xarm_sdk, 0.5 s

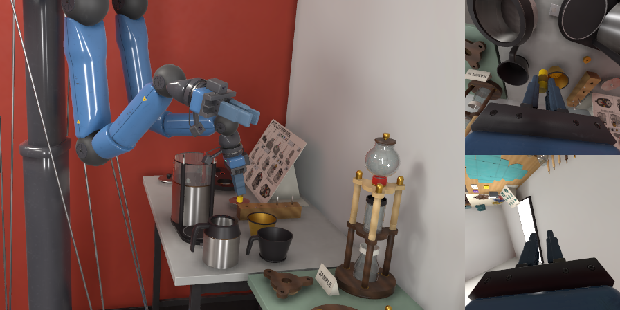R 509 -462 546, 85 -49 -21, 50 87 0, 20. L 482 67 198, 25 9 -96, -33 94 0, 18. Base. Camera 541 -1569 781, -5 96 -28, 100 7 7
right.set_servo_cartesian([509.4, -462.3, 545.8, -179.3, 77.9, 150.9])
right.set_gripper_position(180)
left.set_servo_cartesian([482.2, 67.2, 198.3, 180.0, 15.4, -160.8])
left.set_gripper_position(165)
base.move(0.0, 0.0, 0.0)

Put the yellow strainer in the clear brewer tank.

right.set_servo_cartesian([509.5, -462.3, 545.7, -179.3, 77.9, 150.9])
left.set_servo_cartesian([470.4, 76.5, 300.5, 180.1, 15.4, -164.6])
left.set_gripper_position(0)
base.move(-0.1, 0.2, 0.0)
